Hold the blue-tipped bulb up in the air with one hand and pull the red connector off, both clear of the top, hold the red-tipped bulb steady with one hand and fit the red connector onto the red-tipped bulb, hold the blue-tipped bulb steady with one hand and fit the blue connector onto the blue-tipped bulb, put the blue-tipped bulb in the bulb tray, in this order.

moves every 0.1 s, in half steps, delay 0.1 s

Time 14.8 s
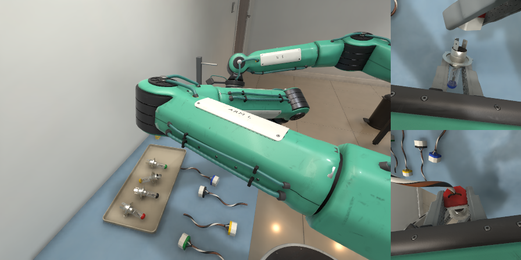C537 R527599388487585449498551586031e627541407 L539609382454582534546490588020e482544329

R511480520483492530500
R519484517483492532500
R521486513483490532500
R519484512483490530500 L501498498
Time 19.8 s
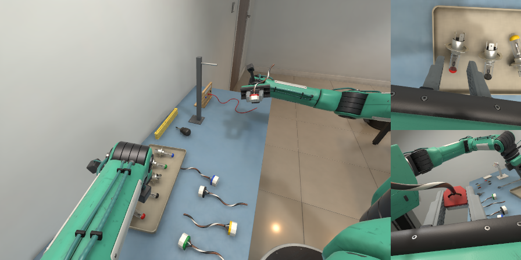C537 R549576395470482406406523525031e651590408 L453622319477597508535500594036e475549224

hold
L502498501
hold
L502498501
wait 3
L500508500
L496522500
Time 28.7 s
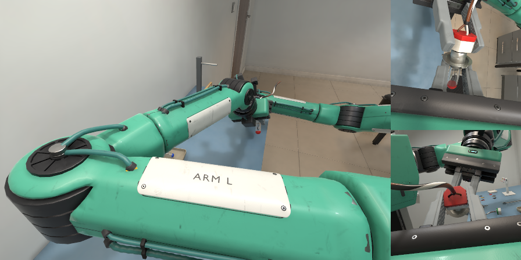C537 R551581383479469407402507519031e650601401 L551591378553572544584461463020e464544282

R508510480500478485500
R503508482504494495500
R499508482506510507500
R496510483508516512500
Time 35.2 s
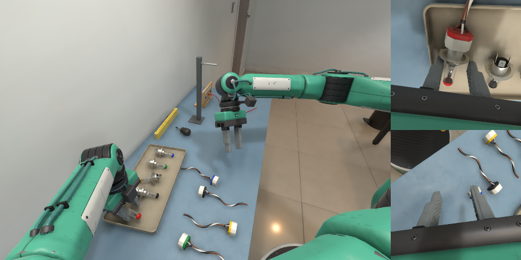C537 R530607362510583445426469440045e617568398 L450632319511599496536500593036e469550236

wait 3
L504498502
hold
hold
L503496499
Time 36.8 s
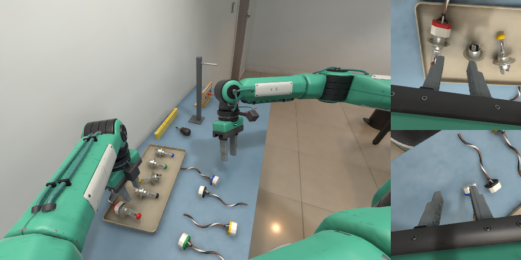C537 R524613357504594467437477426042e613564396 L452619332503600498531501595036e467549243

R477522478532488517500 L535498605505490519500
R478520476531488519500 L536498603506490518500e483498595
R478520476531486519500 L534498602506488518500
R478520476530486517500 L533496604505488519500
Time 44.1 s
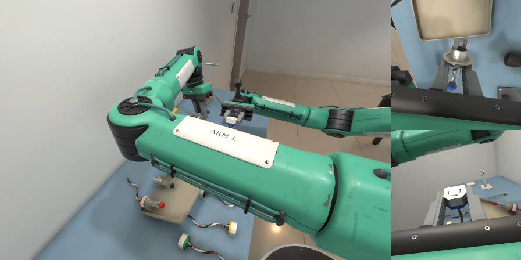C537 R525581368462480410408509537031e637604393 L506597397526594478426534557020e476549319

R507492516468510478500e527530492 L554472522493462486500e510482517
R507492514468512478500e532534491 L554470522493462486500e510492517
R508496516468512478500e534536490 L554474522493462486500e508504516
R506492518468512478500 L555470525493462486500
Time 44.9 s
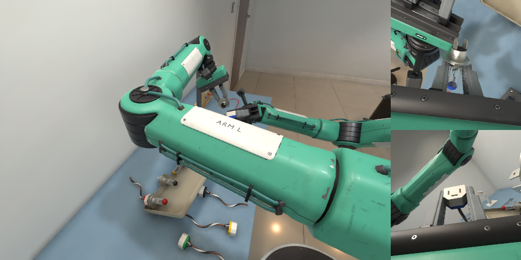C537 R527579375438459433424554537031e651616390 L528587407552585490415553507020e479546323

R507496520468512478500 L528484511497480492500
R506496518468512478500 L516492504500490496500
R507496516472510480500
R504498510481506488500
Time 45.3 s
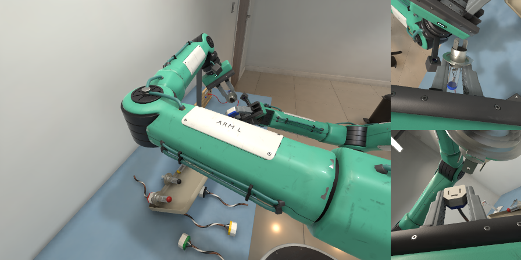C537 R528579379426456448437573528031e659619389 L532584410557582495418557495020e479547323

hold
L503498499
hold
hold
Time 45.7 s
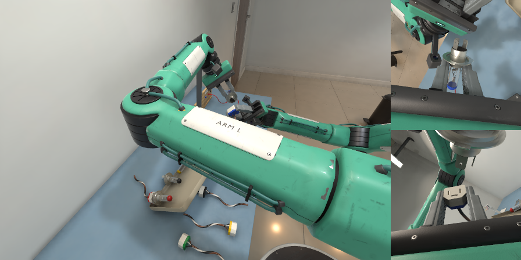C537 R528579380424456452441577525031e659619389 L532584410557582495418557496020e479547323

hold
R503496497 L503498497
hold
R503496499
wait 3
R506496507487506490500
R507496514473510482500
R509498519468510478500
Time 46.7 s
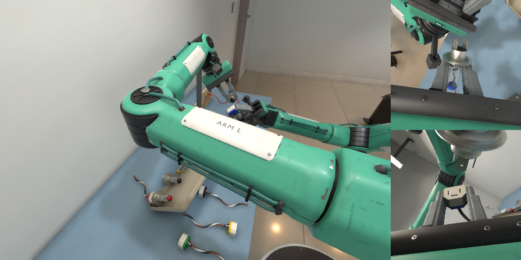C537 R528578381421457457445581522031e662620389 L532584410557582495418557496020e479547323

R508500518468510478500
R507500520468512478500
R507500520468512478500
R507500525470510479500
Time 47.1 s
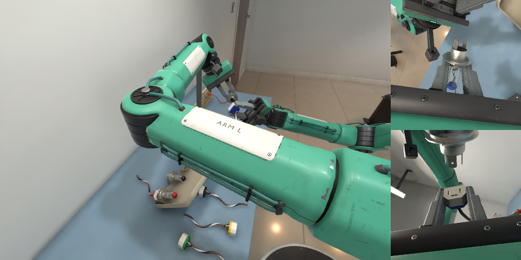C537 R529579385411462473459591505031e669619392 L532584410557582495418557496020e479547323

R507500531473510482500
R506502539483506489500
R504502543
R503498529
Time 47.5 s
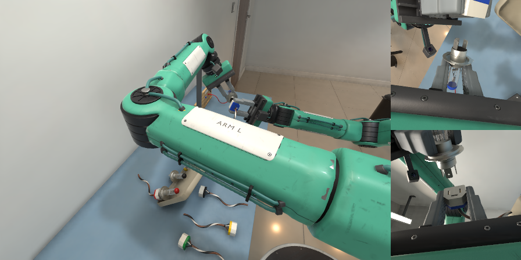C537 R530580393406469483470595492031e672615396 L532584410557582495418557496020e479547323

hold
hold
hold
R503498499
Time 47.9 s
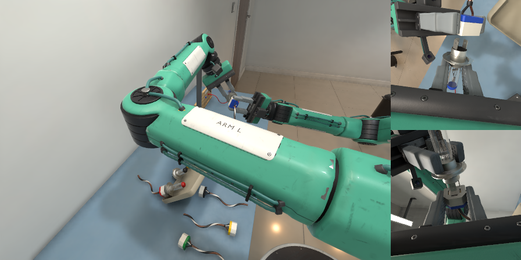C537 R530580395406469483470595493031e672614396 L532584410557582495418557496020e479547323

R503500499 L503498499
R504502502504500502500
R507502505506500500500
R507500509506500500500
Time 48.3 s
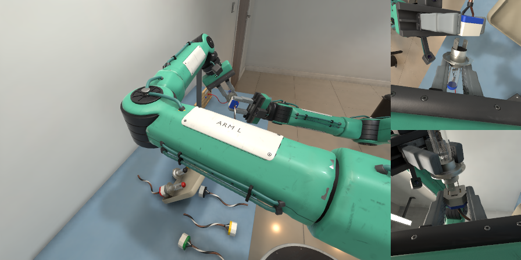C537 R530580396407469483469595495031e672614396 L532584410557582495418557496020e479547323

R505500509
hold
hold
hold
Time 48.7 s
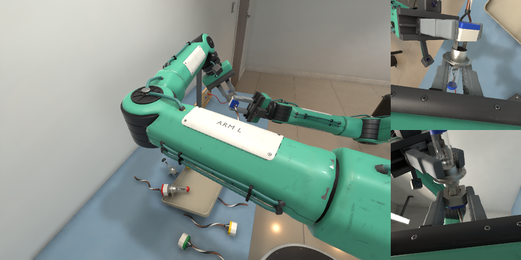C537 R530581397407469482469595496031e673614396 L532584410557582495418557496020e479547323

hold
hold
R503496499502498501500
hold
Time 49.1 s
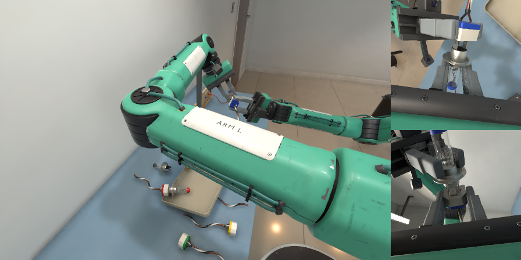C537 R530581397407469482469595496031e673614397 L532584410557582495418557496020e479547323

R501496503
hold
R502496505
R502498505
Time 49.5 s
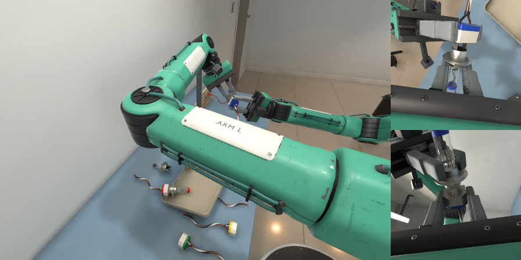C537 R530580398407469481469595497031e672613397 L532584410557582495418557496020e479547323

hold
hold
R502498501500500500500
hold
hold
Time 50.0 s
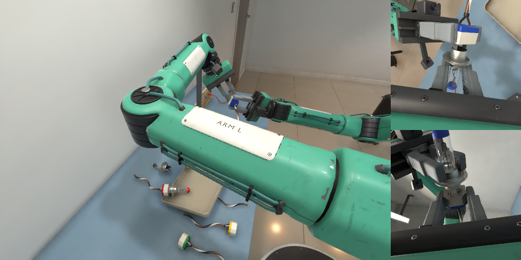C537 R530580398407469481469595497031e672613397 L532584410557582495418557496020e479547323

R502498505500502500500 L505498493
R503498510 L504498491497500501500
R502498516500504500500 L503498486496502500500
R501498524500506500500 L504498484
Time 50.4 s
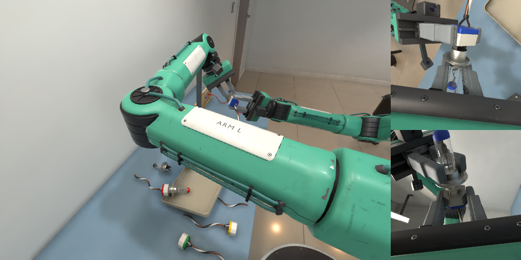C537 R530580399407469481469595497031e672612398 L532584409557582495418556495020e478547323

R503496525509510499500 L504500484
R505494526517512501500 L505500483
R503496525504508500500 L505500483494504500500
R503502525485502500500 Le503494503
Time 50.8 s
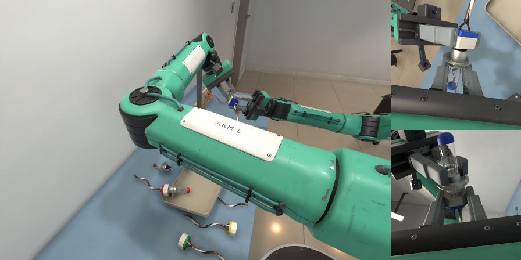C537 R530580399407470480469595503031e672612398 L532583409557582495418557495020e478547322

R501506524472498499500
R501508524475498498500
R502502522494504498500
R504500523512512496500
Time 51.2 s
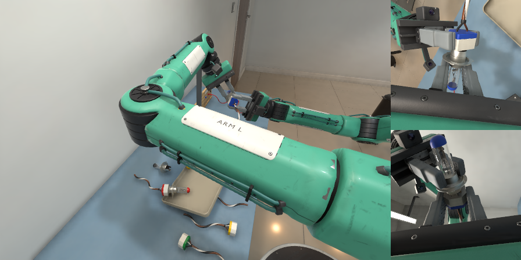C537 R530580399408467480469595490031e672613397 L532584409557582494418556495020e478546323

R505496524522516498500
R505494524524514499500
R504498523507508499500
R502500522486502498500
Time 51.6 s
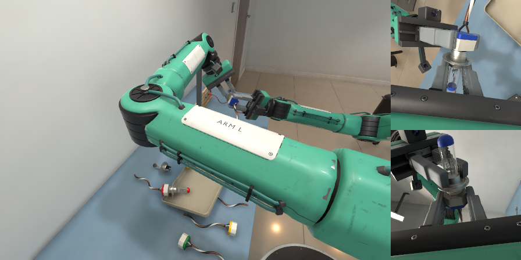C537 R530580400407470480469595503031e672612398 L532583409557582495418557495020e478546323

R502504522477500499500
R502504522478500500500 L506502485
R502502522494504500500
R502500520510510497500
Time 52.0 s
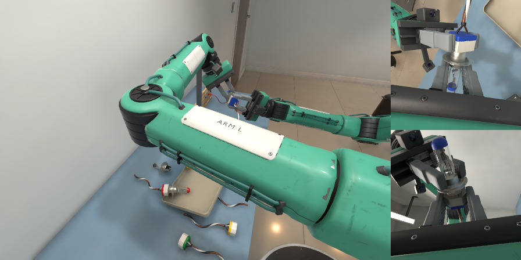C537 R530580400407468481469595492031e672613397 L532584409557582494418557495020e478546323

R504496521518512499500
R504496521518512499500
R504498521503508499500
R502502520490502498500
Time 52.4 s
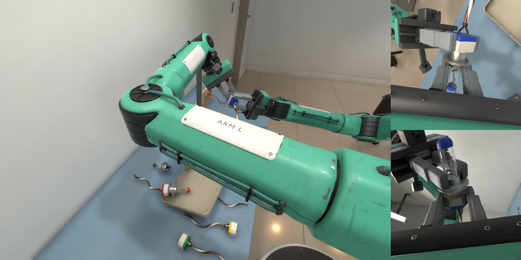C537 R530580400407470481469595501031e672612398 L532584409557582495418557495020e478546323

R502504522481500499500
R500504522481500499500
R502504520492504499500
R504500521508508497500
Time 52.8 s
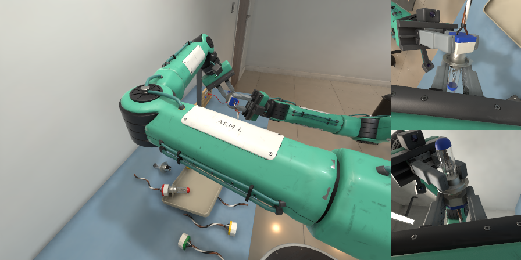C537 R530580400407467481468595492031e671614397 L532584409557582494418557494020e478546323

R504498521516510498500
R504496521518510499500
R504500521507508499500
R502502520494504500500
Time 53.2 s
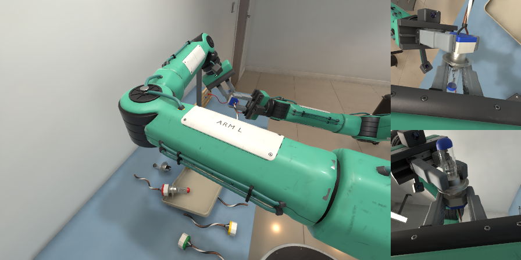C537 R530580401407470481469595500031e672612398 L532584409557582495418557496020e478546322

R502502516492502499500 L505502489496502500500
R504500510496502498500 L504500495497502501500
R505500504499500497500 L506500500500502500500
R503500497500498500500 L505500504502500501500
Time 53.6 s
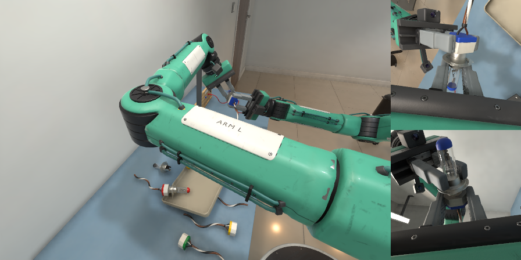C537 R530580401407469481469595497031e672612398 L532584410557582495418557495020e478546323

L503498503
R500498494500498500500
hold
hold
R503498493500498500514
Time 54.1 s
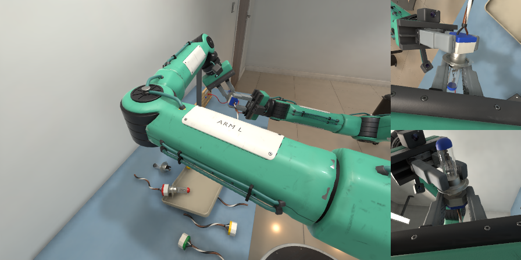C537 R530580401407469481469595497031e672613398 L532584410557582495418557495020e479546323

hold
hold
hold
R509502499
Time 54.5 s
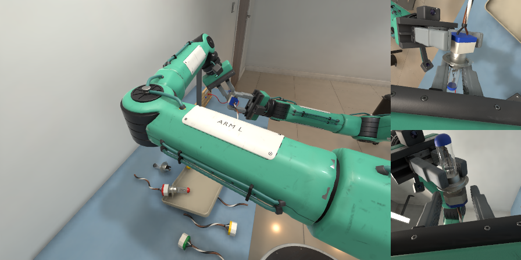C537 R530580401407469481469595497045e672613398 L532584410557582495418557495020e479546323

R524506499
R550516499499500497500 L502502501499496502500
R576530494499502493500 L501512503498492506500
R585544487497506486500 L501524507497484514500
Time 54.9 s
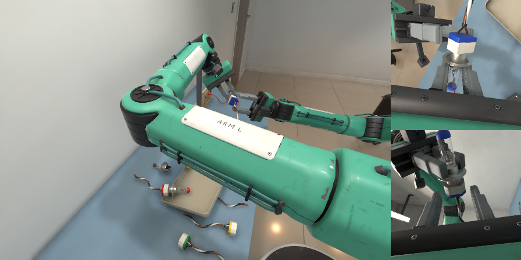C537 R539584400406471481472596496045e682613397 L532585411556583496417556493020e479546323

R577554475495510476500 L500538511496476520500
R567558469493514469500 L498546514495470524500
R563562467493514469500 L495550513495468524500
R554552473494512474500 L497548514495470524500
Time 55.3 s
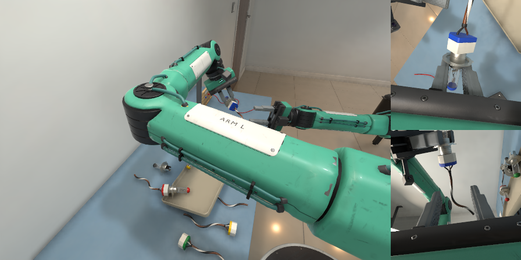C537 R554597395401490491490599493045e701608398 L531595414542590503413542474020e479545324

R539538479496508479500 L495550513495468524500e513490521
R522522488496504488500 L495550513495468524500
R509508493498502495500 L495550513495468524500
L495548511494468526500
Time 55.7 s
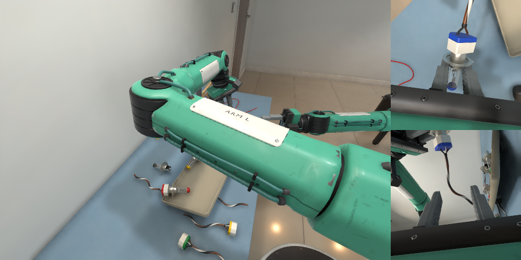C537 R560602392400500496500600490045e707603400 L530606417525597506416525452020e482544328

L495546511494468526500
L496552509495470524500
L494564508496474520500e527510535
L496574505497480514500e523522529
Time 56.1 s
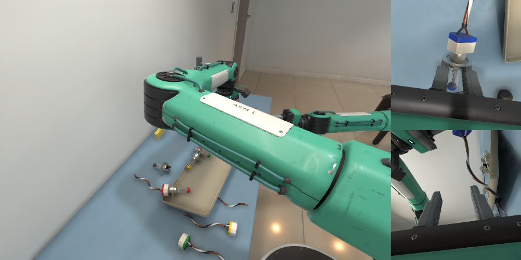C537 R560602392400500496500600491045e707602400 L529618419507600505425509434020e487544334

R501500498 L499578502499490508500e518532525
L501570498
L501546498
L501522498500500500516
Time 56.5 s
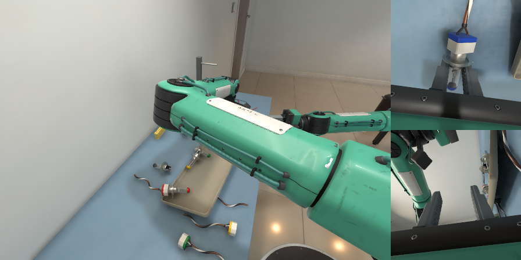C537 R560602392400500496500600491045e707603400 L529632420503600505428506431020e489550337

L501506498
hold
hold
hold
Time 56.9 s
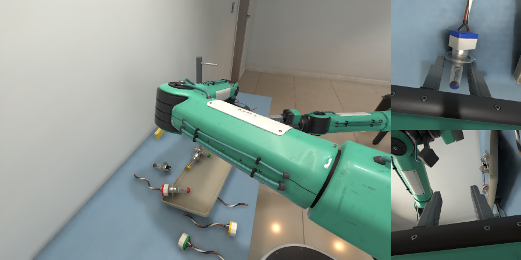C537 R560602392400500496500600491045e707603400 L529633420503600505428505431036e489551337

hold
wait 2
R499498497 L499498497
L497498497
hold
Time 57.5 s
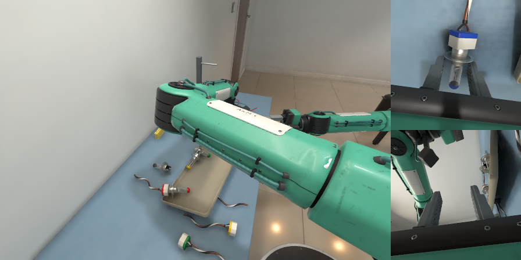C537 R559602392400500496500600491045e707603400 L529633420503600505428506431036e489551337

hold
hold
R486500498502500501493 L501478498
R467500497 L500454496
R440498495 L494422493
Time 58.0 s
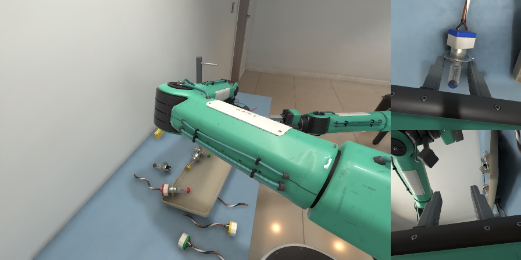C537 R557603392400499496500600491038e703603400 L529631419503600505428506431036e488549336

R420498495 L486406486499498497500e486450481
R407498494501500498500 L459424464497494497500
R403498493 L430458439493490495500
R403498493 L412486425490488492500
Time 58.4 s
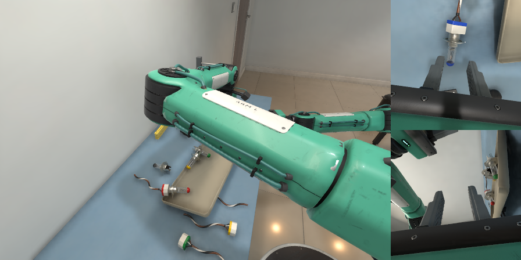C537 R540603392400500496500600492038e685604404 L523615414505600503430506429036e482541327

R410498493 L410496424490488492500
R432498496 L411500422490488492500e458506424
R458496498 L412498425490488492500e464500425
R483496499 L412498425490488492500e469506429
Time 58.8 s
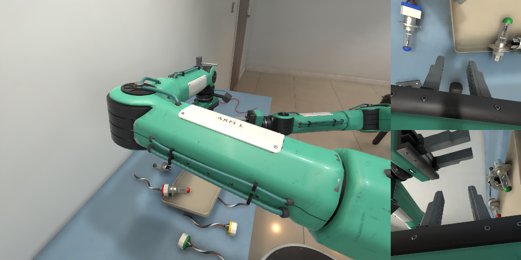C537 R523603391400500496500600492038e670604404 L504614399511599498437505423036e472542310

L413500423490488494500e473508433
R503498499 L414498426490488494500e478506437
L414500424490488492500e481508436
L412498425490488492500e485504437
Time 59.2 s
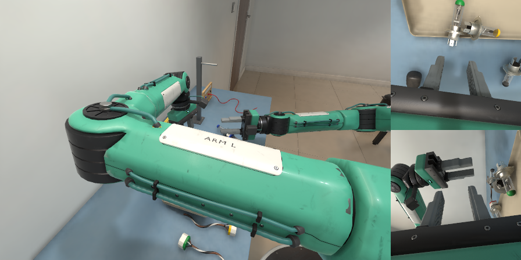C537 R522603391400500496501600492038e669604404 L485615383517598492444503417036e467543295

L412502425490488492500
L415510428492488494500
L425520435492490494500
L455532458495494496500
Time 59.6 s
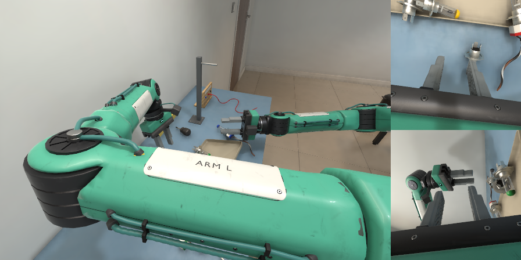C537 R522603391400500496501600492038e669604404 L466616368524596488452501412036e464545283

L483538484
L501528498499500502500
hold
hold
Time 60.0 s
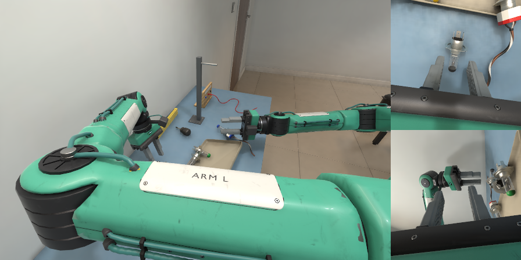C537 R522603391400500496501600491038e669604404 L462623364525596487453500412036e464548283

hold
hold
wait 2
R504498500 L504496502
hold
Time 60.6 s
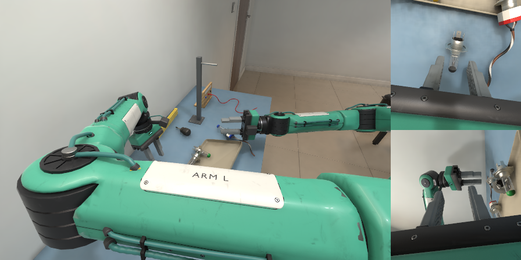C537 R522603391400500496501600492038e669604404 L462623364525596487453500412036e464548283

hold
hold
L506510496
L510524496498498499500
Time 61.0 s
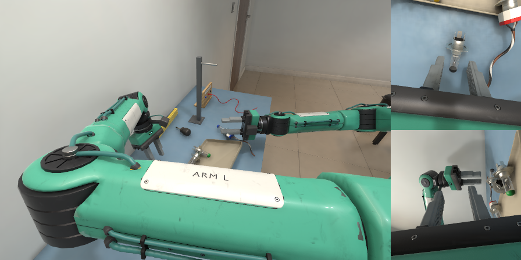C537 R522603391400500496501600492038e669604404 L463623364525596487453500412036e464548283

L514540493e501508513
L516548493
L514540493
L509526493501500498500
